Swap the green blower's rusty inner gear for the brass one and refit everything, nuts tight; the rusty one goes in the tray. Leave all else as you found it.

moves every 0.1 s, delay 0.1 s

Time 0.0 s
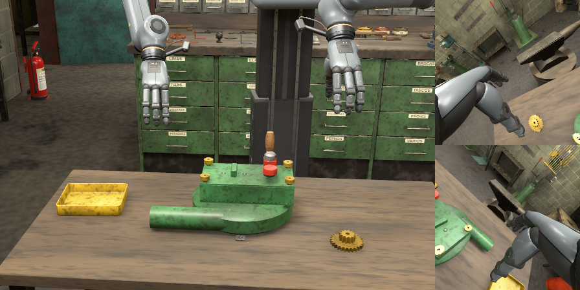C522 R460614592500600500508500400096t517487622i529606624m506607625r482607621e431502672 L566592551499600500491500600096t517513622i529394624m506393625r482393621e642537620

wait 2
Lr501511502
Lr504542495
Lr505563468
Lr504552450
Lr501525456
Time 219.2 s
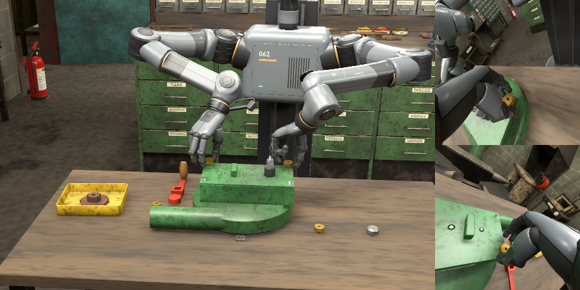C522 R491653603496600495437494422038t519517624i526571625m506571625r487540567e438589681 L548653603500600500573500432032t517477623i526429625m506429624r487460566e636592632

R498500489t501504500
R502500492501500499500t500505500 L499500501
R507500496503500498500t498507499
R508500505t497504499
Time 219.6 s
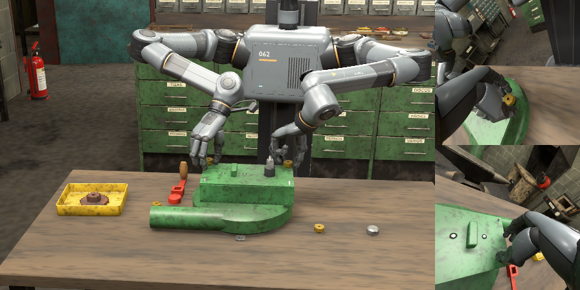C522 R492653599498600498437497422033t520521624i526571625m506571625r487540567e440589678 L547653603500600499573500432032t517477623i526429625m506429624r487460566e635592632

R505500514e497496505
R499500518501500499500t498500500
R494500516502500497500
R495501510502500498500 L500500500
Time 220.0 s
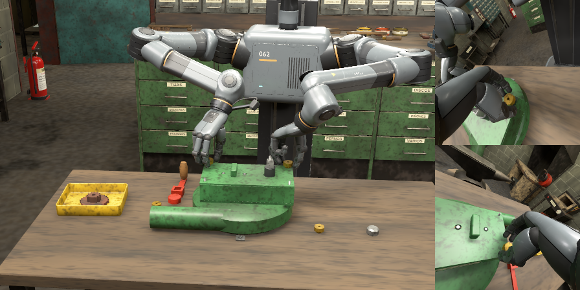C522 R492653606500600500437500422032t517523624i526571625m506571625r487540567e437588683 L547653603500600499573500432032t517477623i526429625m506429624r487460566e635592632

hold
hold
hold
hold
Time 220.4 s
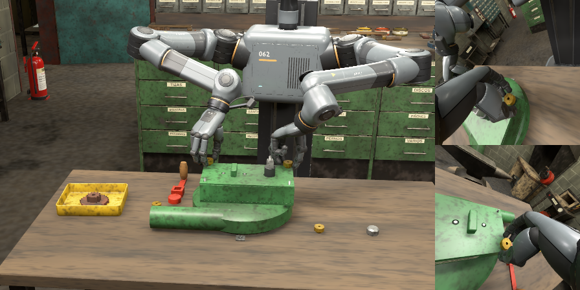C522 R492653607500600501437501422032t517523624i526571625m506571625r487540567e437588683 L547653603500600499573500432032t517477623i526429625m506429624r487460566e635592632

hold
R499500500500497500500t500501500i500499500m500499500 L500500501500497500500t500499500m500501500
R499500500500493500500 L500500500501493500500
R500499500500487500500 L500499500501488500500e509493505
R500499500500480500500 L500499501500480500500
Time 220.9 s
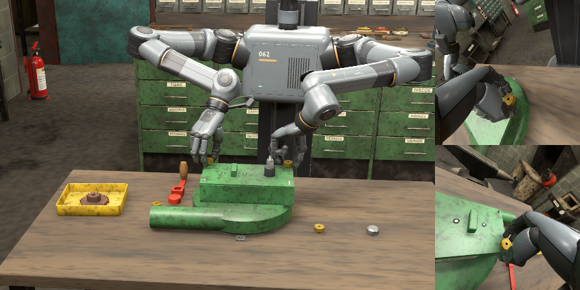C522 R491653607500600501443501418030t517523624i526570625m506570624r487540567e436587686 L547653603500600500578500437031t517477623i526429625m506430624r487460566e637591633

R499500501500467500500 L500499501500467500500
R499500501500455499500 L500500501500455499500e527480518
R499499501500456499500 L500499501499455500500e521472518
R499499500500462499500 L500499501499462501500
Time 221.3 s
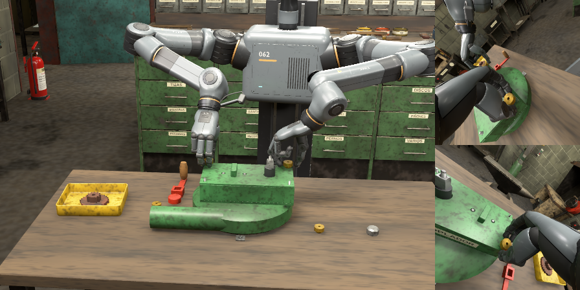C522 R491653607500600501493501400030t517524624i526570625m506570624r487540567e431585698 L548653603502600500599498486031t517476623i526429625m506430624r487460566e647582639

R500500500500465500500 L500500501500465501500
R499500499500466500500 L500501501500466500500
R499500499500466500500 L499500501500466500500e508508504
R499500500500466500500e503492494 L499499501500466501500e509524501
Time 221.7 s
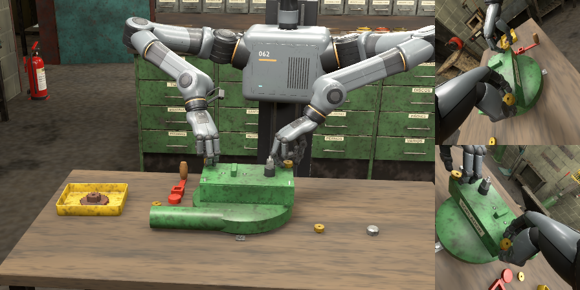C522 R491653607500600501544501410030t517524624i526570625m506570624r487540567e431582700 L548653603502600500593498538031t517476623i526429625m506430624r487460566e651580643

R499500500500465500500 L500499500499465501500e504528497
R500499499500463500500e502510485 L500499499499463501500
R501500500500462500500e501522483 L499500499499462500500
R500501501501457499500 L498500499500458500500
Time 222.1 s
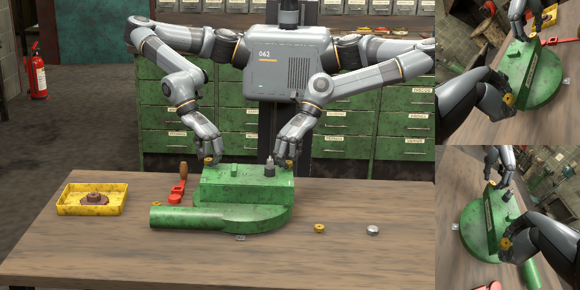C522 R491653606499600500584501445030t517524624i526570625m506570624r487540567e432586695 L548653603500600500560500580031t517476623i526429625m506430624r487460566e650588640

R500500500501450500500 L498500500500451500500e468506479
R501499500500460500500 L499500500500461500500
R501500500500482500500 L500500499500482499500
hold
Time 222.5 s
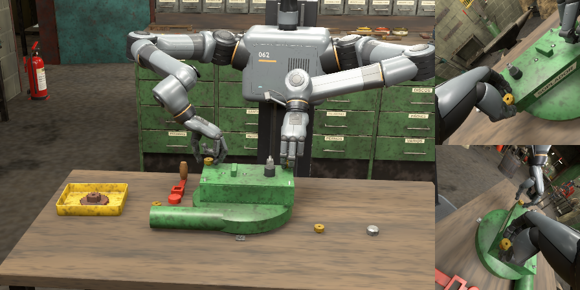C522 R491653606500600500600500501030t517524624i526570625m506570624r487540567e436592684 L547653603500600500506500600031t517476623i526429625m506430624r487460566e639591634

hold
L500500501t500501500i500502499
R499500499500501500500t500506500i499494500m500494500 L500501500500502500500t500495500i499507499m500506500
R499500499500503500500t500512500i499489500m500488500 L500501500500503500500t500490500i499512500m500511500
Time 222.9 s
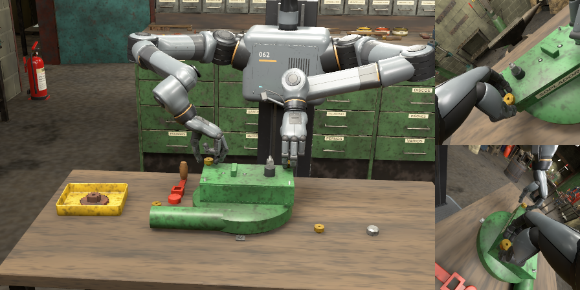C522 R491653607500600500600500502030t517524624i526570625m506570624r487540567e436592684 L547653603500600500505500600030t517476623i526430625m506430624r487460566e639591634

R500500501500504500500t500504500i500496500m500497500 L500500500500504500500t500490500m500511500
R500500501500505500500t501511496i500495498m500497497r500500499 L500499501500505500500t500499501i500499500m500500499
R499501501501509500500t504529487i499487494m500489493r500500497 L500500501500509500500t501485495i500507497m500506496r500500499
R500500501500515500500t506538482i499482493m500484492 L500501501500515500500t503468486i499516493m500515492r500500497
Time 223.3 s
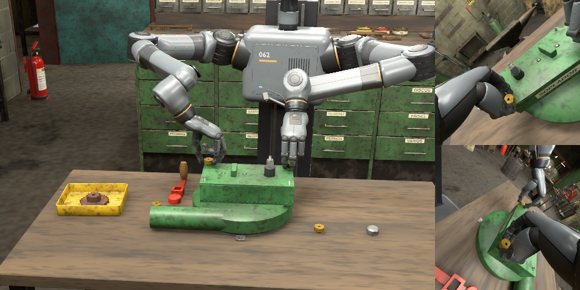C522 R491653606500600500600500495020t516529623i525566625m506565624r487540566e435591686 L547653603500600500512500599021t517472624i525435625m506435625r487460566e641590635

R501499501500520500500t505529488i499485495m500487495r500500497 L501500501500520500500t505457477i498523490m500521489
R501499501500523500500t506531486i499482494m500486494r500500497 L501499501500523500500t505459478r500500497
R501499501500524500500t507535482i498480492m500484492r500500497 L500499500500524501500t506458477i498525490m500523489r500500497
R501499501500524500500t507539479i498478491m500482491r500500497e496488516 L500499500500524501500e515493510
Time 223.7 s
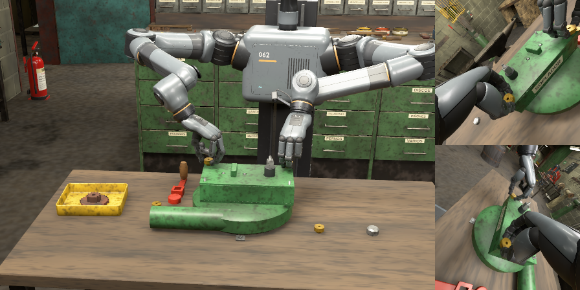C522 R491653606500600501594500465017t516532622i525566624m506564623r487540562e433588693 L547653603501600500541500591016t517469623i525436624m506436624r487460563e648590639

R501499501500524500500r500500497 L500499500500524500500r500500497
R501499501499525500500 L500499500500525500500
R501499501499525500500r500501498 L500499500500525500500r500499497
R501499500500524500500 L500499500500525500500
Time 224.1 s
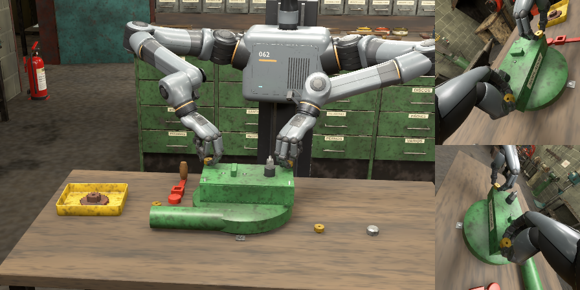C522 R491653607500600501574500433016t515532622i525566624m506564623r487540559e431585699 L547653603500600500571500570016t518469623i525436625m506437624r487460560e652587642

R501499500500524500500 L500499500500525500500
R501499500500524500500t510539479r500501499 L500499501500524500500t503458477i498525489m500521489r500499498
R501499500499518500500 L499499501500519500500
R501499500499511500500 L499499501500513500500e495493498
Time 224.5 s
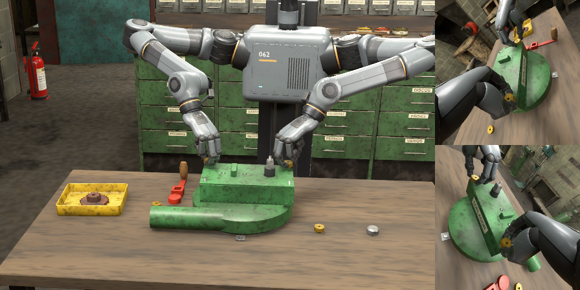C522 R491653607501600501547501412016t515532622i525566624m506564623r487542557e430585702 L547653603500600500591500541016t521469623i525436625m506438624r487458557e652584643

R500500501500499500500 L500500501500499500500e500500500
hold
Lt500457476r500499500
hold
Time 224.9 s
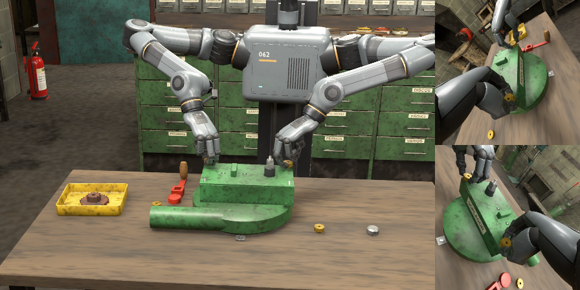C522 R491653607501600501545500411016t516532622i525566624m506564623r487542557e430585702 L547653603500600500591500540016t521469623i525436625m506438624r487458556e652584643

hold
R501499500500508500500 L500499501500503500500
R501499500500516500500 L500499501500506500500t500458477m500520490
R501499500500520500500t508535482i498479492m500485493r500501499 L500499501500507500500
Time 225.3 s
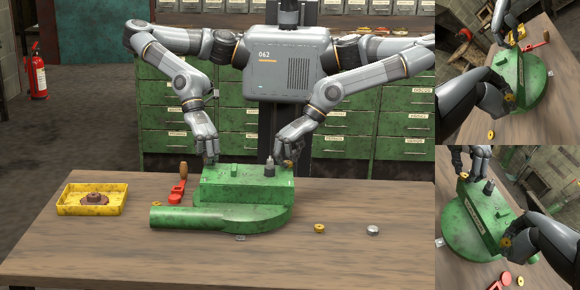C522 R491653607501600501535500406016t516532622i525566624m506564623r487542557e430585702 L548653603500600500593500537016t521469623i525436625m506438624r486457556e652584643

R501499500500520500500t509538479i498477491m500483492 L500499501500508500500
R501499500500520500500 L500499501500508500500
R501499500500520500500 L500499501500507500500
R500499500500520501500 L500499501500507500500t499458476
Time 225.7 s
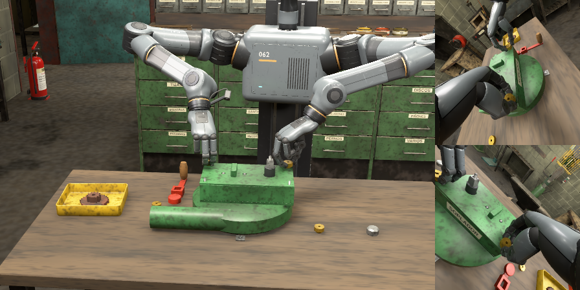C522 R491653607501600501506501400016t515532622i525566624m506564623r486543556e430588700 L547653603500600500596500528016t521469623i525436625m506438624r486457556e652584643

R500499500500519501500 L500499501500507500500
R500499499500512500500 L500499501500505500500
Lt498458477
Rt512538479
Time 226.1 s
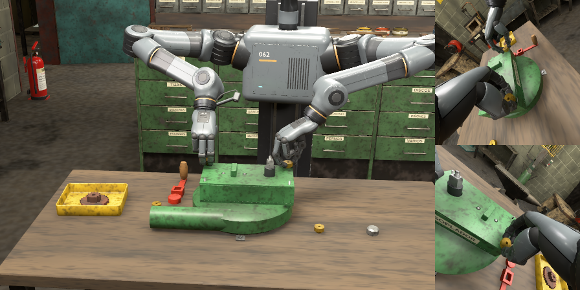C522 R491653607501600501489501401016t514532622i525566624m506564623r486543556e431589697 L547653603500600500597500523016t521469623i525436625m506438624r486457556e651584642

hold
R499499500500502500500
R500499500500508500500
R500499499500514501500
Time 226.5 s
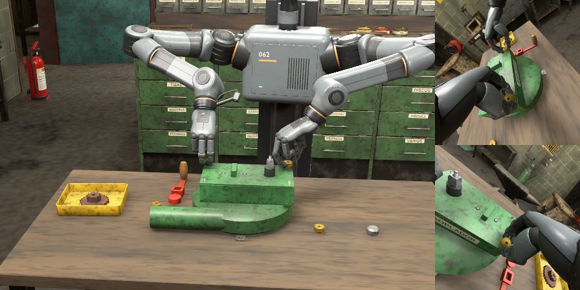C522 R491654607501600501484501401016t515532622i525566624m506563623r486543556e431589696 L547653603500600500597500523016t520469623i525436625m506438624r486457556e651584642

R500499499500517501500e504500487 Lt497458477
R500499499500517500500
R500499499500511500500t513539479
hold
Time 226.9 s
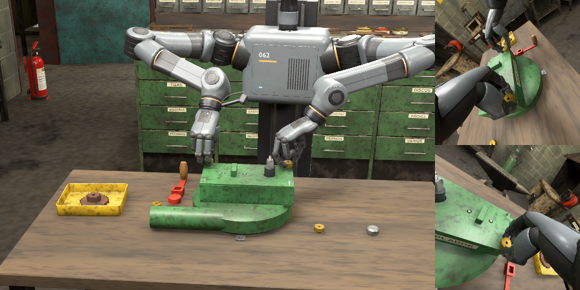C522 R491654607501600501464501407016t514532622i525566624m506563623r486543556e433590692 L547653603500600500597500523017t519469623i525436625m506438625r486457556e651584643

hold
Rt510531486i498483494m500487494 L500499500t498467485i499519493m500516492
R499498499t503511497i499494499m500496499 Lt498488496i500507498m500506498
Rt499500500i500501500m500501500 Lt500501500i500499500m500499500
Rt500499500i500501500 Lt500501500i500499500m500499500
R500499500t500499500i500502500m500502500 Lt499501500i500498500m500498500
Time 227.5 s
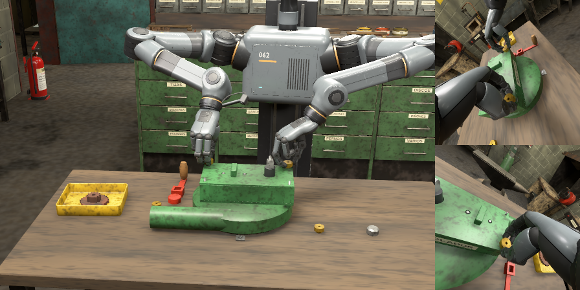C522 R491653607501600501464501407020t514529623i525567624m506564623r486543556e433590692 L547653603500600500597500523020t520472623i525434625m506436625r486457556e651584642

R500498500t501499499i500502500m500503500 L500498500t499501500i500498500m500498500
R500492500t501494499i501506500m500506500r500499502 L500491500t499505500i500495500m500495500r500501502
R500486500t502488500i501509500m500509501r500499505 L501484499t498511500i501491500m500490500r500501505
R496482499500497500500t502490501i501507500r500499505 L504479494500498500500t498510500i501493500r500503507e500488503
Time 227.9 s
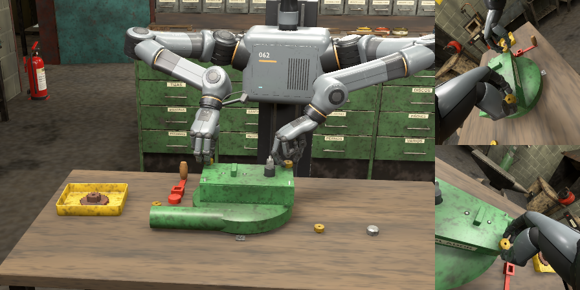C522 R491651607501600500463501407028t514525622i526571624m506569623r486542557e433589692 L547650603500600500598500522028t519475623i526430625m506432625r487458557e652583643

R489483497500493500500t502495501i500502500r500499505 L507480485500494500500t498505500r500502507e500488503
R478499494500487500500r500499505 L513492471500490499500r500501505e501498501
R469518491500481500500m500501500r500499504 L518508460500486499500r500500503e501506499
R464528488500478500500r500499503 L520518455500485500500e499508497
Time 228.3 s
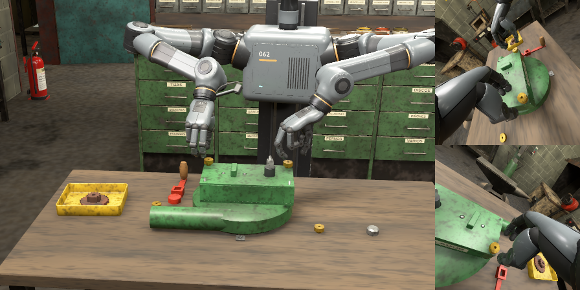C522 R484648605501600501477501403041t517518623i526576624m506574624r487541564e431586700 L552645594501600500594499533042t517482623i526424625m506424625r487460565e652582643

R462530488500477500500 L519522455500485500500r500500501
R463530489500477500500r500500501 L518528460499486500500
R464530490500478500500 L517533464499487500500
R466528490500479500500 L514537470499490500500
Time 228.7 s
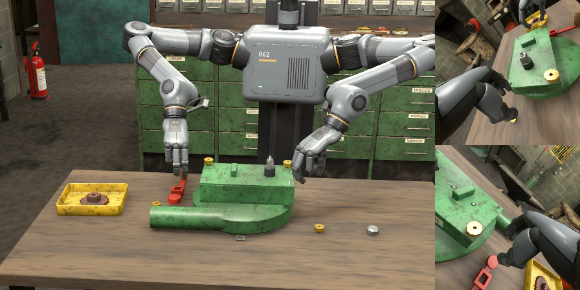C522 R468661600500600501512501401041t517518623i526575624m506575624r487540566e429588703 L560656575500600500585499553041t517482623i526424625m506424625r487460567e650587640

R469526491500480500500 L511538476499492500500
R474520492499484501500 L508532483500494500500e493513494
R481514494499488501500 L505523489500496500500e492508494
R491507498 L502511495499498500500
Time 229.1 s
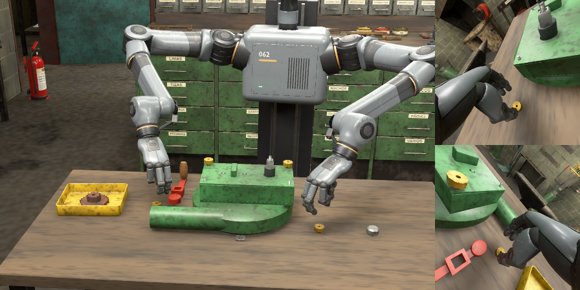C522 R456671595500600501537501407041t517518623i526575624m506575624r487540566e430591699 L565670566501600501579499562041t517482623i526424625m506424625r487460567e646593637

R497502500500498500500 L501503499499499500500
hold
hold
L500500500
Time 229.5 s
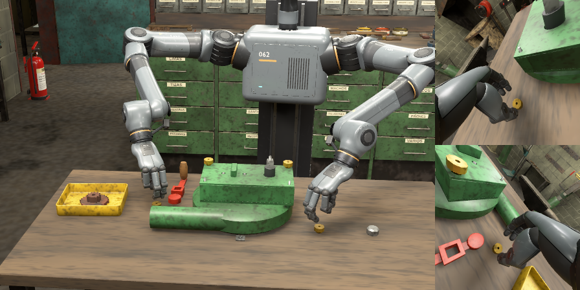C522 R454672595500600501541500409041t517518623i526575624m506575624r487540566e430591698 L565672565500600500578500563041t517482623i526424625m506424625r487460567e646593637

hold
R500500500
L500500499
hold
hold
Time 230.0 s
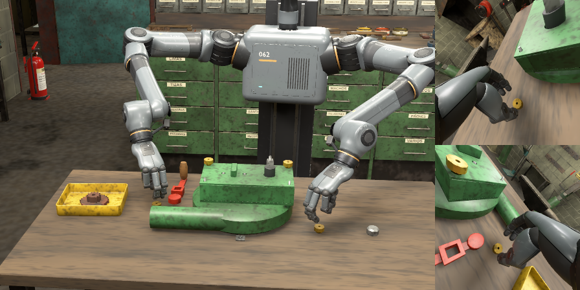C522 R454672595500600501541501409041t517518623i526575624m506575624r487540566e430591698 L566672564500600500578500563041t517482623i526424625m506424625r487460567e646594637

hold
R500508500 L500508501
R501517500 L500516502500499500500
R500521500 L500520501
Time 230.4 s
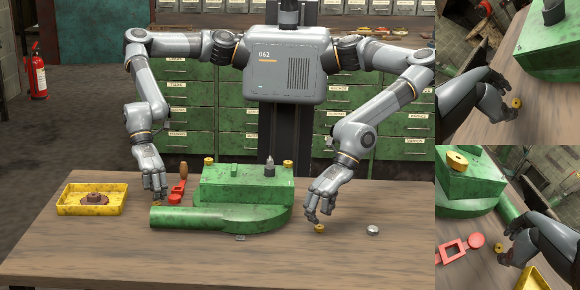C522 R454676595500600501541501409041t517518623i526575624m506575624r487540566e430593697 L565676565500600500577500563041t517482623i526424625m506424625r487460567e646595637

R500519499499499500500 L500519500
R500515500 L500515500
R500510501 L500510501
L500505501
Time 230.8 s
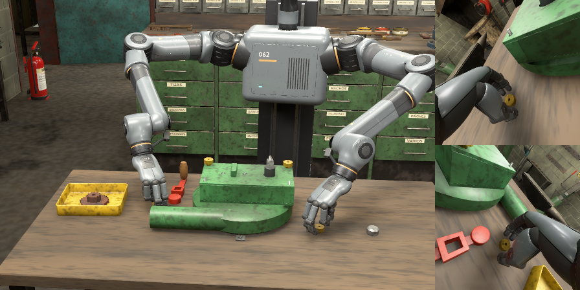C522 R454683595500600500541500409041t517518623i526575624m506575624r487540566e431596696 L565682565501600500577500564041t517482623i526424625m506424625r487460567e645599636

hold
R500500500
hold
Rt500502500i500498500m500498500 Lt500497500i500504499m500504499
Rt500508500i499493500m500492500 Lt500492500i499510499m500510499
Rt500511500i499489500m500488500 Lt500488500i499513500m500513500
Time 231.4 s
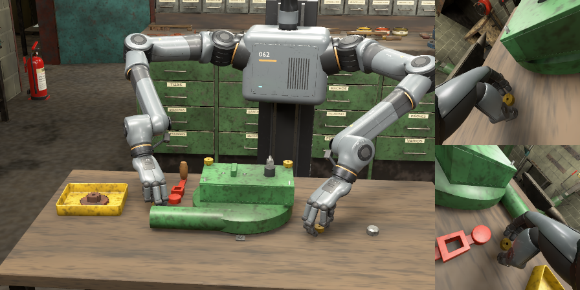C522 R454683595500600500541500409036t517520623i526573624m506572624r487540566e431596696 L565683565500600500577500564035t517479624i526428624m506428624r487460567e645599636

Rt500511500i499489500m500488500 Lt500489500i499511500m500511500
Rt500509500m500495500 Lt500491500i500505500m500505500
Rt500498500i500501500m500500499 Lt500496499i500503499m500503499
Rt502512496i500494498m500495497r500500499 Lt502481493i499510496m500509495r500500498
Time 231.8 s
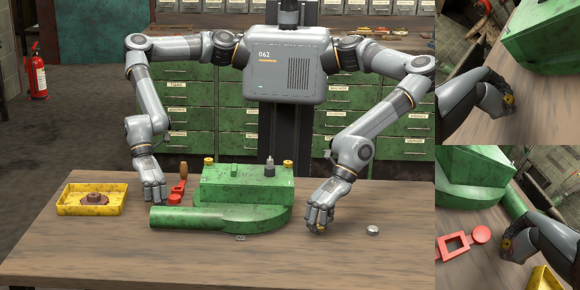C522 R454683595500600500541500409021t516527624i525566625m506564625r487540566e431596696 L565683565500600500577500564020t517472624i525436625m506436625r487460567e645599636

Rt503526490i499487495m500487494r500500497 Lt504468486i499517494m500516492r500500497
Rt505535484i499482493m500483492 Lt505465484i499518493m500517491
Rt504533486r500500497 Lt504465484i498520493m500518492r500500497
Rt504533485i498481493m500483492r500500497 Lr500500497
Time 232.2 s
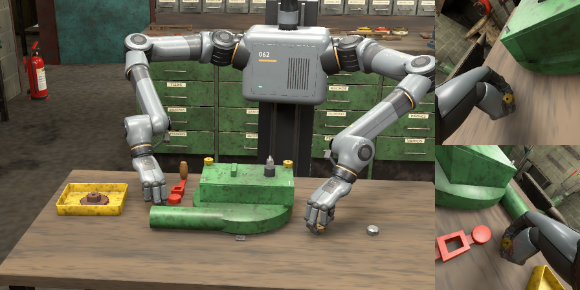C522 R454683595500600500541500409016t517531622i525565624m506562624r487540563e431596696 L565683565501600500577500564017t517470623i525437625m506437624r487460563e645599636

hold
Rr500500497 Lm500519491r500500497
R500499500 L500499500t505468486
R500494500r500501497 L500494500t505469487i498519493m500518492r500499497
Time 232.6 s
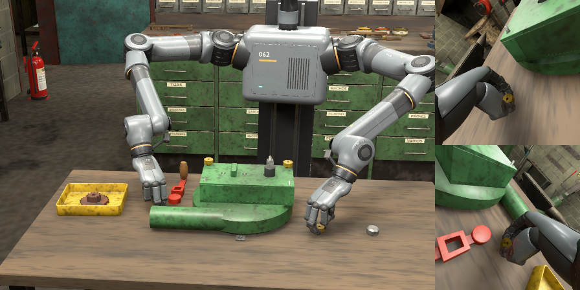C522 R454683595500600500541500409016t517531622i525565624m506562624r487541560e431596696 L565683565501600500577500564017t516470623i525437625m506437625r487460560e645599636

R501488500 L500487501t505470487i499518493m500517492
R502483500500499500500 L499479501500496500500t504471488r500499498
R503478499500496500500r500501498 L497473503500491500500i499517494m500516493r500499499
R509474496500487500500 L492469505501480500500t504472489r500499499e507499504
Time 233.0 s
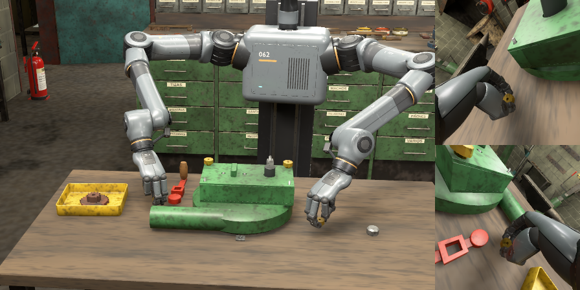C522 R455676595500600500544500410016t517531622i525565624m506562624r487542558e430594697 L565675565501600500573500568017t517470623i525437625m506437625r487458557e647596638

R516471492500479500500 L488466507501468500500m500515493r500499499
R524469489501470500500 L486466508500460500500r500499499
R529469487501462500500 L484467508499456500500
R532469485500459500500e517507460 L482469509499454500500e471494485
